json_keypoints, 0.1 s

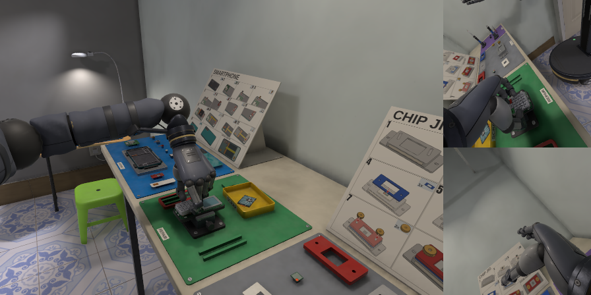R 531 -84 284, 52 85 9, 76 -51 41, 96, tips 15 -12 123, 21 106 124, 4 106 125, -13 107 122, -28 104 102. L 404 514 46, -2 0 -100, -24 97 1, 19, tips 17 -23 107, 17 -69 108, 6 -45 62, -10 -42 56, -22 -42 51. Camera 314 -10 406, 28 88 -38, 95 -30 1
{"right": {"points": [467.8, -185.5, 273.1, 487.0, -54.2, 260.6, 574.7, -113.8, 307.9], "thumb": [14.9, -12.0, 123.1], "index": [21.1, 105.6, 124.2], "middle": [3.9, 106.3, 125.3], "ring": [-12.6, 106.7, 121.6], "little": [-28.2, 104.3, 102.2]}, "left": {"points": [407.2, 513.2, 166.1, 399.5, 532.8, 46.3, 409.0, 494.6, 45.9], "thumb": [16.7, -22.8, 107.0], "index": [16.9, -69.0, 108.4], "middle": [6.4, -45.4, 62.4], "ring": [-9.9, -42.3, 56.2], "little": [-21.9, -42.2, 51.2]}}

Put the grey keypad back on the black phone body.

{"right": {"points": [468.0, -185.6, 273.0, 487.1, -54.3, 260.5, 574.8, -113.8, 307.7]}, "left": {"points": [412.8, 511.3, 161.7, 401.7, 524.8, 42.3, 407.6, 501.2, 41.6], "thumb": [16.4, -28.6, 104.5], "index": [18.3, -62.0, 105.4], "middle": [6.4, -45.5, 62.3], "ring": [-10.0, -42.5, 56.0], "little": [-21.3, -41.3, 51.8]}}
